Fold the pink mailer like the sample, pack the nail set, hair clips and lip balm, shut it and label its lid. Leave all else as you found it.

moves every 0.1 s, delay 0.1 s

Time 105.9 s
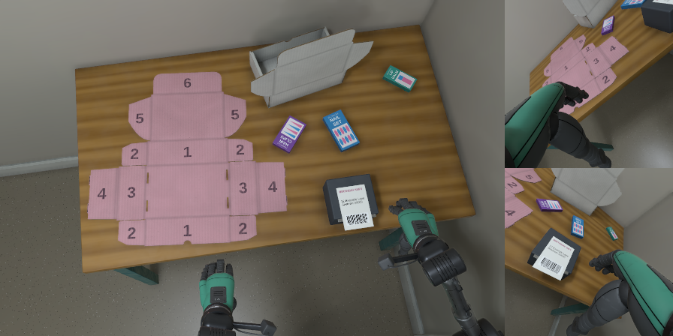C572 R586781302500600501495499600096t515488623i521606624m504606625r487607622l472604602e630795239 L486794269500600499504499400096t515512623i521394624m504394625r487393622l472396602e473785172

hold
B501502500
B503508500
B506516500
B509524500
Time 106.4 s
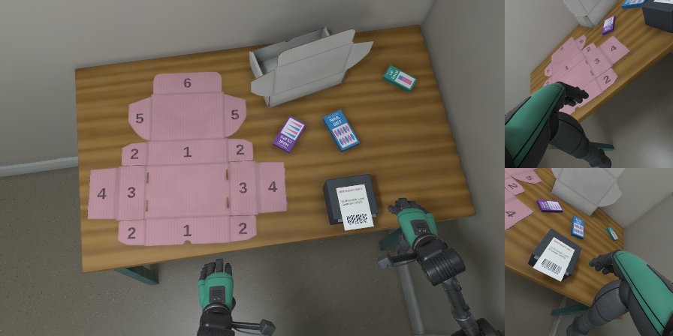C572 R585781303500600501495499600096t515488623i521606624m504606625r487607622l472604602e629795240 L485794270500600500504500400096t515512623i521394624m504394625r487393622l472396602e472785172

B512532499
B514539499
B516546499
B518551500
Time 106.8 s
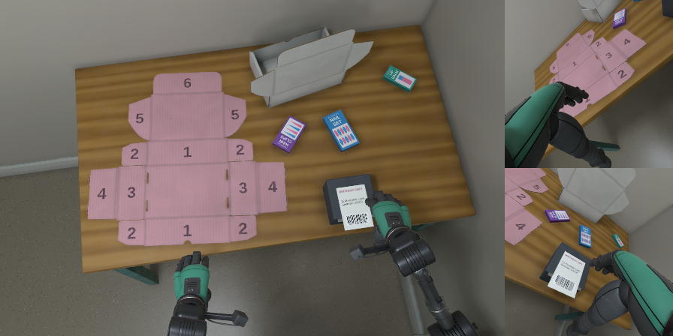C572 R570781308500600501495499600096t515488623i521606624m504606625r487607622l472604602e616795243 L470794274500600499504499400096t515512623i521394624m504394625r487393622l472396602e459785176

B521556499
B522560499
B523564499
B524566500
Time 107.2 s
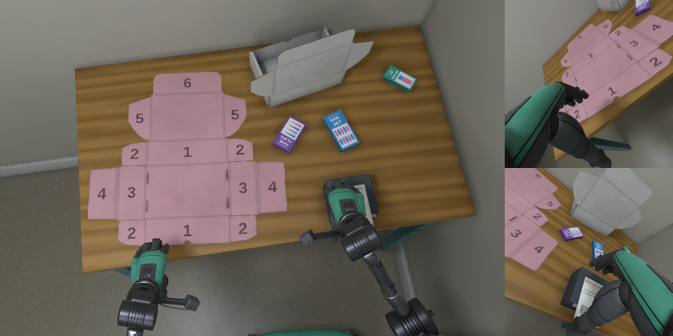C572 R545781315500600501495499600096t515488623i521606624m504606625r487607622l472604602e592795251 L445794282500600499504499400096t515512623i521394624m504394625r487393622l472396602e435785184

B525567499
B525567499
B524567499
B524565499
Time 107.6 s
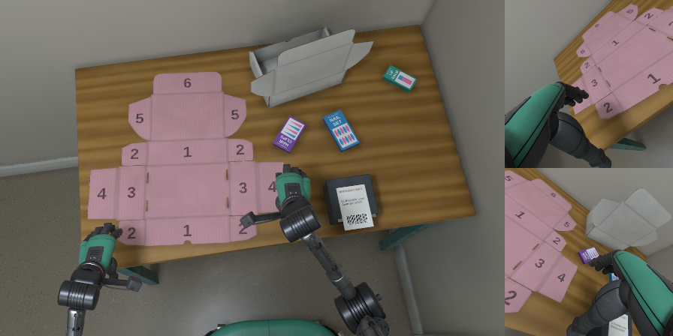C572 R512781326500600501495499600096t515488623i521606624m504606625r487607622l472604602e556795262 L412794293500600499504499400096t515512623i521394624m504394625r487393622l472396602e398785196

B523562499
B522559499
B520555499
B518549499
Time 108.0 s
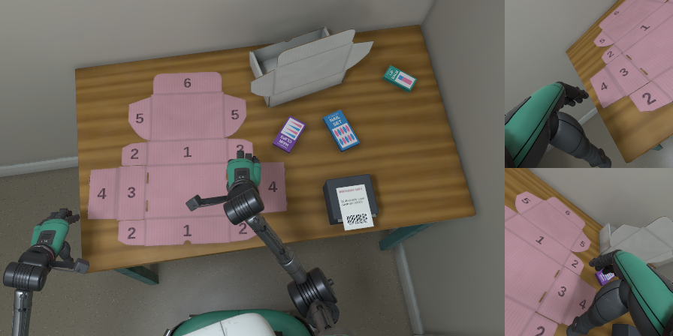C572 R486781334500600501496499600096t515488623i521606624m504606625r487607622l472604602e530795270 L386794302500600499503499400096t515512623i521394624m504394625r487393622l472396602e372785204

B515542500
B513536500
B511529500
B508522500
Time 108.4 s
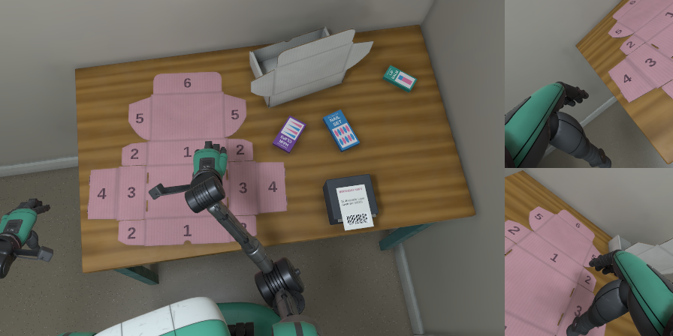C572 R470781339500600501496499600096t515488623i521606624m504606625r487607622l472604602e514795275 L370794307500600499503499400096t515512623i521394624m504394625r487393622l472396602e356785209

B505513500
B502506500
hold
hold
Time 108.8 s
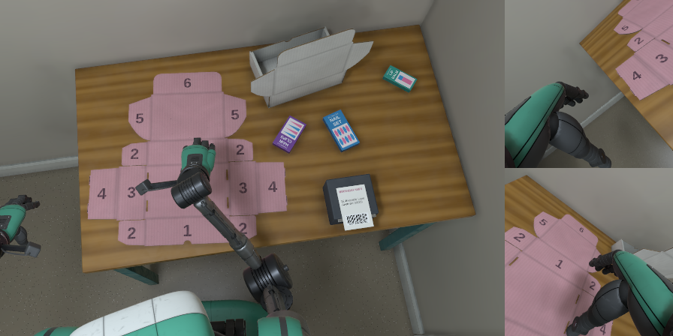C572 R466781340500600501496499600096t515488623i521606624m504606625r487607622l472604602e510795276 L366794308500600499503499400096t515512623i521394624m504394625r487393622l472396602e352785211

hold
hold
hold
hold
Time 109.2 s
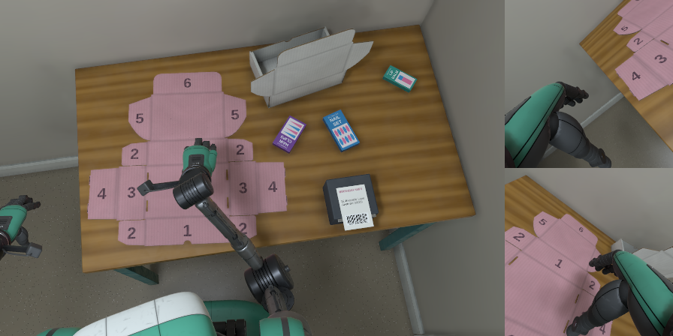C572 R467781340500600501496499600096t515488623i521606624m504606625r487607622l472604602e510795276 L367794308500600499503499400096t515512623i521394624m504394625r487393622l472396602e353785211

hold
R500507502499493500500t500502501i500498501m500497500r500497500l500498501e511501501 L520504508504500500500t500498501i500502501m500503500r500503500l500502501
R500515505499486499500t500508501i500492501m500492500r500492500l500494503e522501501 L540509517507500500500t500492501i500508501m500508500r500508500l500506503
R501519507499483499500t500511501i500489501m500488500r500488500l500492504e526501502 L548511524508500501500t500489501i500511501m500512500r500512500l500508504
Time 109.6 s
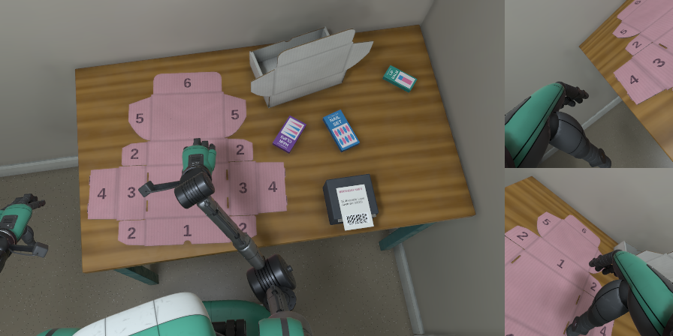C572 R467784341501600500486500599096t515491624i521602625m504603625r488603622l472602604e515796277 L375796311500600504503504400096t515509624i521398625m504397625r488397622l472398604e353785212

R501518507498484500500t500512500i500487500m500488500r500488500e526499502 L546510526508500501500t500488500i500513500m500512500r500512500
R500518507498484500500t500512500i500489500m500488500r500488500l501495502e525497503 L546511525509500500500t500488500i500511500m500512500r500512500l501504502e504508525
R499517506499483499500t500513500i500489500m500488500r500488500l501493503e525495503 L546511523509500500500t500488500i500512500m500512500r500512500l501507503e511515525
R499519505499483499500t500514500i500488500m500488500r500488500l500488503e523495502 L548512518509500500500t500486500i500512500m500512500r500512500l501512503
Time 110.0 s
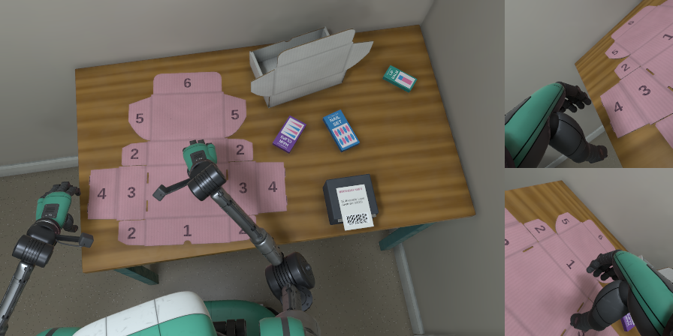C572 R467791344502600498465502594069t515504624i521588625m504589625r488589622l472595607e523795278 L392800321499599515503515401070t515496624i521412625m504411625r488410622l472404607e352786220

R500519506498483500500t500513500i500489500m500488500r500488500l500485502e517497501 L550512513509500500500t500498500i500500499m499500500r500506500l500509502
R500519507498482500500t500511500i500488500m500488500r500488500l500487500 L552513507510500500500t500488499i500505499m500502499r500505500l500509500
R500519507498482500500t500509500i500488500m500488500r500488500l500490500 L552513501510500500500t499500500i500503500m500503500r500502500l499500500
R500519507499482500500t500509500i500493500m500490500r500495500l500489500 L551512493509500500500t500496500r500504500l500504500
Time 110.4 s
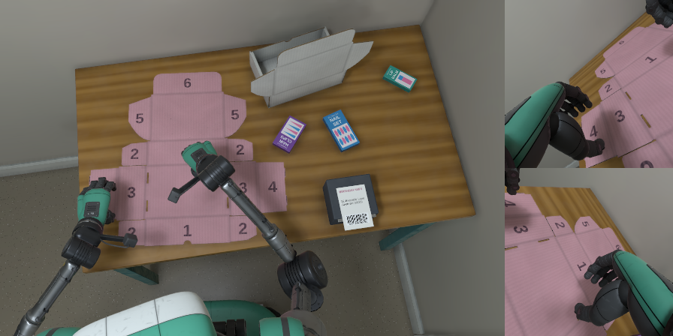C572 R466799347504600497442505581039t515520624i521574626m504574625r488574622l473578609e530793278 L414805326498596528503528404052t515484624i521419625m504417625r488420622l473417609e361795228

R500518506499483500500t500507500i500494500m500495500r500495500l500495500 L550512487508500500500i500503500m500505500l500504500
R500517505499484499500t500503500m500497500r500497500l500496500 L548512481508500500500t501491499i500504500m500502500
R499517505499484499500t500499500i500498500l500498500 L546512476508500500500t502477495i500512498m500505499
R499517506499485499500t500505499i500496499m500497499r500498500 L544511472508500501500t500497500i500502500m500501500
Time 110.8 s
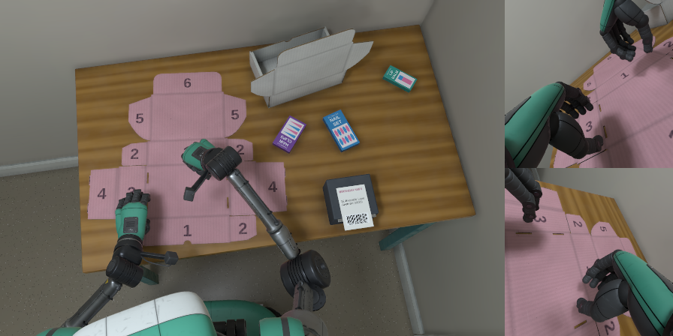C572 R466808350507600496422508562025t515526624i521566626m504566625r488567622l472570609e532792279 L438811318499591541503541409036t516475623i521427625m504423625r488423622l473421609e377806224

R500516506498485500500t500502500i500499500m500499500 L539509473507500501500t499508501i500497500
R500517506498484500500t500504499i500498499m500499499 L524505483504500500500i500493501
R500517506499484499500t500499500i500502500m500501500 L508502494
R499511504500490500500
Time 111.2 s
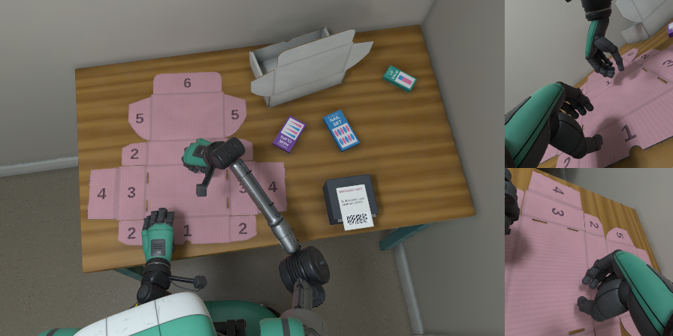C572 R467815352509599496410510542020t515530624i521564625m504565625r488566622l472569609e530790282 L449813311498588547503547412044t515482624i521424625m504423625r488423622l473421609e383808219

R499503501500496500500
R500500499
hold
R500501500 L500500499
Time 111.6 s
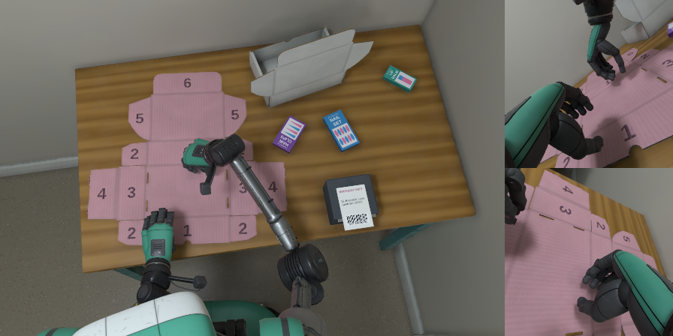C572 R466816352510599496408510538022t515528624i521566625m504566625r488566622l472569609e530790282 L448813311498588547503547412045t515483624i521423625m504423625r488423622l473421609e383808219

R500508500 L500504495e494497498
R500515500 L500508490e492496494
R500518499 L500510488
R500517499 L500510488
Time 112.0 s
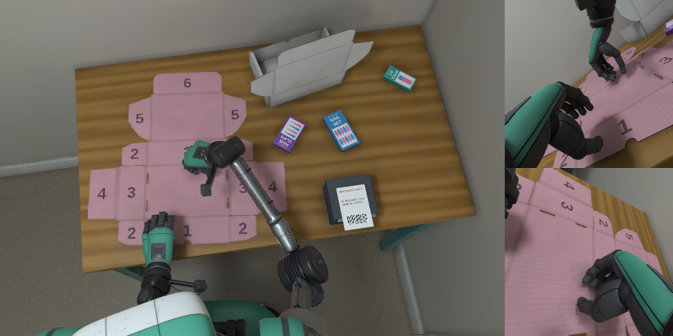C572 R466821353510599496408511539022t515528624i521566625m504566625r488566622l472569609e530791281 L448815308498588547503547412045t515483624i521423625m504423625r488423622l473421609e381807218

R500510500 L500506493
R501506500i500501501
Rm500501501
hold
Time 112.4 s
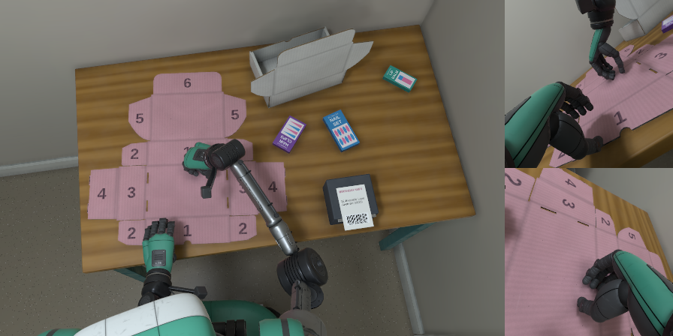C572 R466823353509600496408509539021t515528624i521564624m504565625r488566622l472569609e530791280 L448817305498588547503547412045t515483624i521423625m504423625r488423622l473421609e380806215

Ri500503501
Rm500502501 L500500500
R502508499i500504501
R502510499i500505502
R502513499
R503516498i500506502m500503501
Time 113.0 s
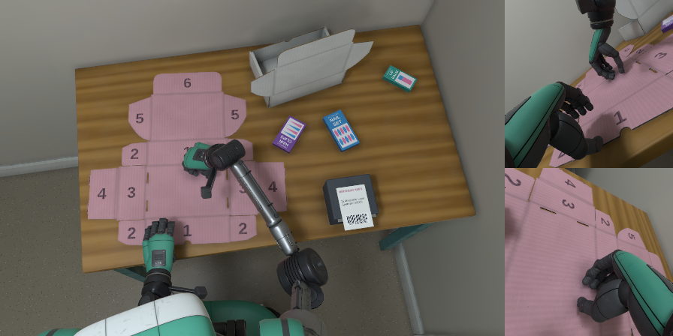C572 R466823353508600497408509539020t515528624i521563624m504564625r488566622l472569609e530792280 L448817305498588547503547412045t515483624i521423625m504423625r488423622l473421609e380806215

R503517497i500508503m500504502
R504519497
R504519497i501510503
Ri501511503m499505503
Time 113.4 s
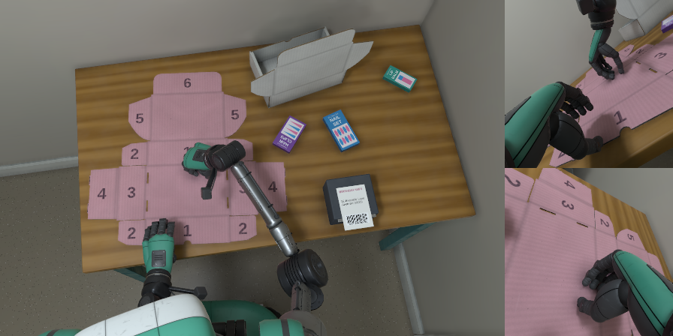C572 R465823353507600498408507539019t515528624i520561624m504564625r488566622l472569609e530792279 L448817305498588547503547412045t515483624i521423625m504423625r488423622l473421609e380806215

Ri501512503
Ri502513503m499506503
Ri502514503
R504520497i502515503m499507503 L501503503
R504521497i502516503 L502509503
Ri502516503 L501514504
Ri502517503m500507503 L500515504500500500500
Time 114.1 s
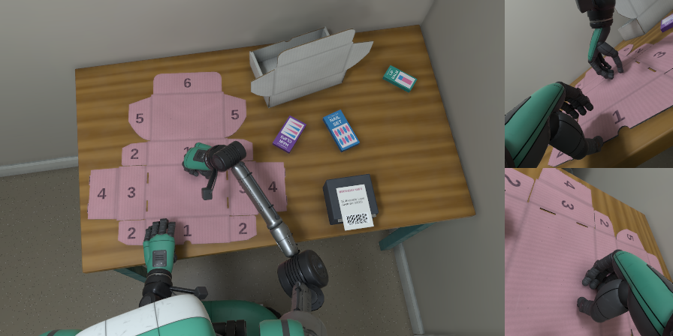C572 R465823353507600498408507539020t515528624i521562625m504565625r488566622l472569609e530792279 L449819305498588547503547412045t515483624i521423625m504423625r488423622l473421609e380806215

L499511503
Ri502518503 L500508502
Rm499507503
Ri503518503 L499506504t501505501
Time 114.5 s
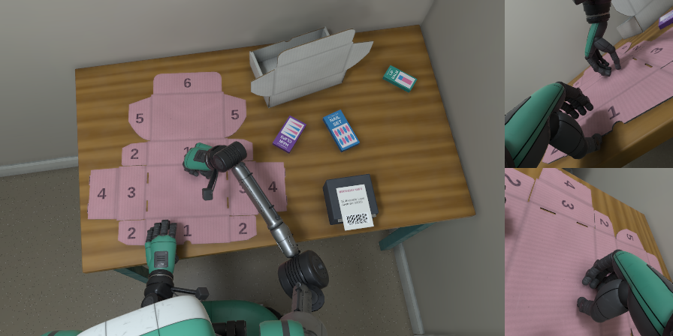C572 R466823353507600499408507539021t515528624i521563625m504566625r488566622l472569609e530792279 L449822305499588547503547412041t514479623i521423625m504423625r488423622l473421609e380806214

Lt501507501
Ri503519503 L499503505t501508502
L499499505t501508502
Ri503520503 L499497507t501508502
L499499510t501507501
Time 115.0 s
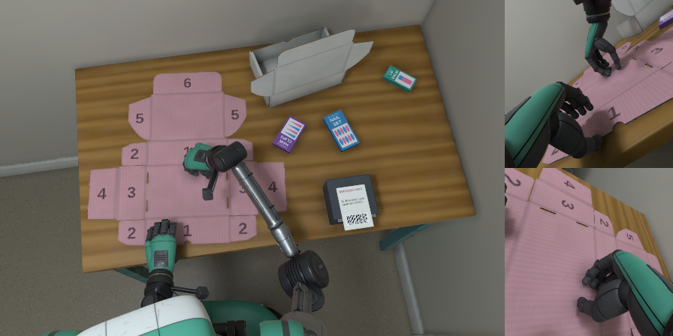C572 R466823353506600498408507539021t515528624i521563625m504566625r488566622l472569609e530792279 L449821306498588547503547412044t515482625i521423625m504423625r488423622l473421609e380806215

Ri502521503 L500500512
L500501513
Ri502522502 L499502511
L498503508t501497499
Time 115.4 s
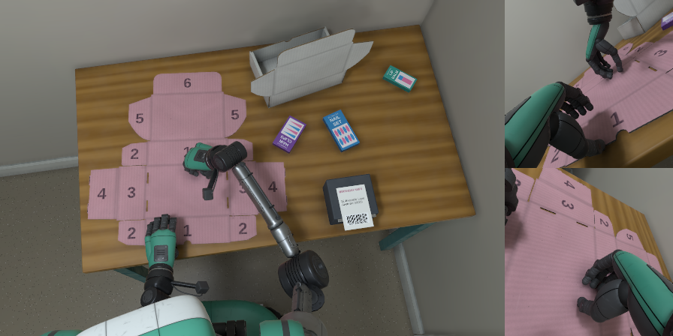C572 R466823353507600499408507539022t515528624i521564625m504566625r488566622l472569609e530792279 L449820309498588547503547412052t515490625i521423625m504423625r488423622l473421609e381807217

Lt501494499
Ri502522502m500505503 Lt501492499
Ri502522503 L499504505t501490500
Lt501488500
Rm500504504 Lt501487499
Ri502523503 L499503507t501486499
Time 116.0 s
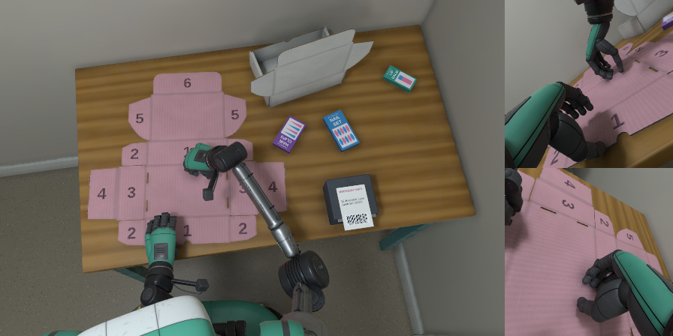C572 R466823352507600499408507539023t515528624i521565625m504567625r488566622l472569609e531792279 L449820309498589546503546411052t515491624i521423625m504423625r488423622l473421609e382807217

L498503509t502485499
Rm500503503 Lt502483499
Lt502481499
Lt502479498
Lt502478498
Rm500502503 Lt502476498
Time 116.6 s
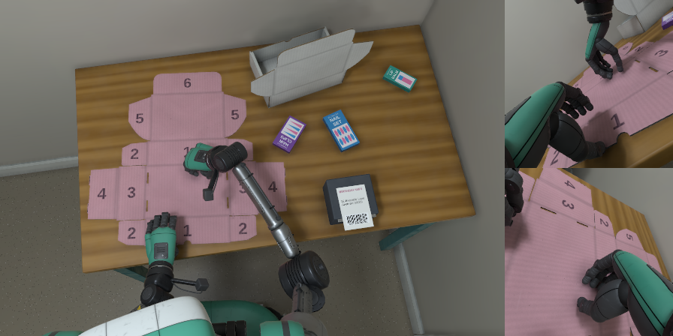C572 R466823352507600499408506539023t515528624i521565626m504567626r488566622l472569609e531792279 L449820310498589545503546411053t515491624i521423625m504423625r488423622l473421609e382807218

Rm500502502 L498502507t502475497
Ri502524501 L498500506t503474497
Rm500501502 L499497506t504475496
L500494506t506475496
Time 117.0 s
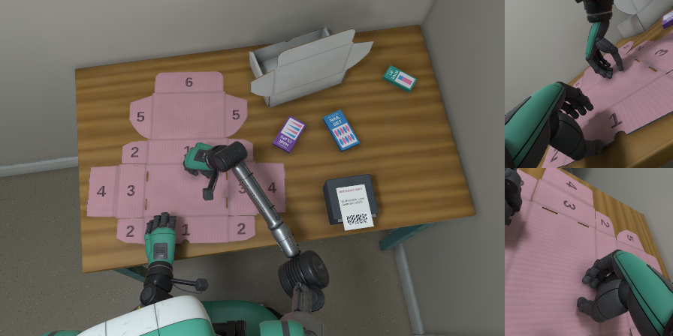C572 R466823353507600499408506539024t515528624i521567626m504567626r488566622l472569609e531792279 L449820309498589546503546411048t511486624i521423625m504423625r488423622l473421609e382807217

Ri502521502 L501491507
L500488508t508477496
Ri501519502m501500502 L500485510t509477496e501501509
Rm501500501 L500483512t509477496e503502512
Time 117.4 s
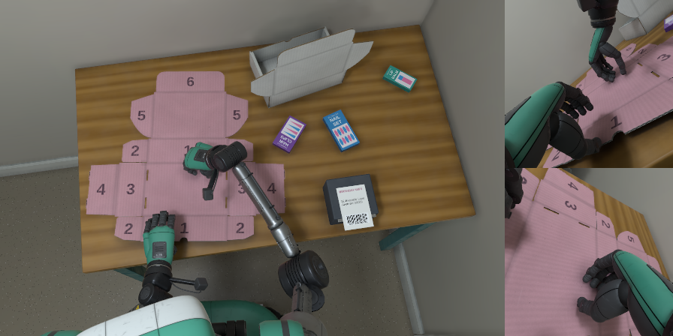C572 R466823353506600499408506539025t515528624i521568626m503568626r488566622l472569609e531792279 L449816310498589546503546411040t514478624i521423625m504423625r488423622l473421609e382808218

Ri501518502m501499501 L500483512t500505501
Ri501518502 L500482513t497517503
L499487511t496519503
Ri501517502
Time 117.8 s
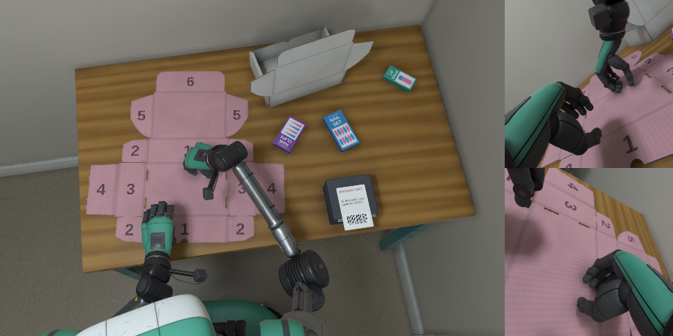C572 R466823353506600499408506539024t515528624i521568626m504566626r488566622l472569609e531792279 L449808315498588547503547412037t517475624i521423625m504423625r488423622l473421609e385809224

hold
Ri501516502
hold
Ri502515502m501500500
hold
L499503504
Ri502514502m500501500
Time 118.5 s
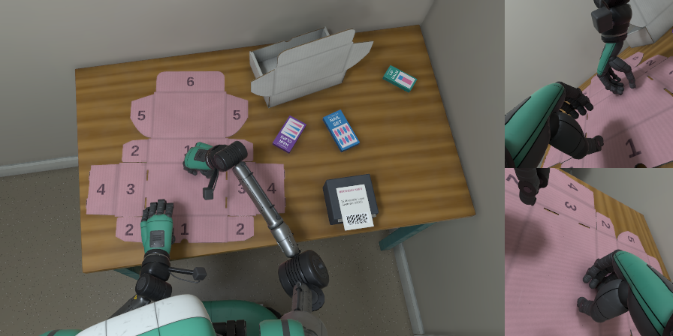C572 R466823353506600499408506539024t515528624i521568625m505566626r488566622l472569609e530792279 L449808315498588547503547412045t515483624i521423625m504423625r488423622l473421609e385809225

Rm499501500
hold
Ri502513503
L500501501
L500500492
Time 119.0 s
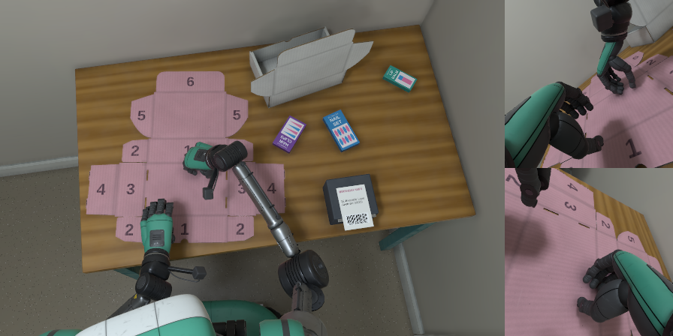C572 R466823353506600498408506539023t515528624i521567626m504566625r488566622l472569609e530792279 L448808316498588547503547412045t515483624i521423625m504423625r488423622l473421609e385809224

Ri502513503 L501500480
L501509476
L501519478
Ri502513502 L500517487
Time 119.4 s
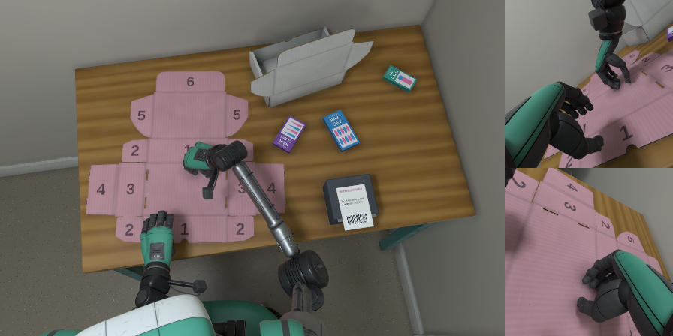C572 R466822353506600499408506539023t515528624i521566626m504566626r488566622l472569609e530792279 L449810307498588547503547412045t515483624i521423625m504423625r488423622l473421609e383808219

hold
L500502502
hold
hold
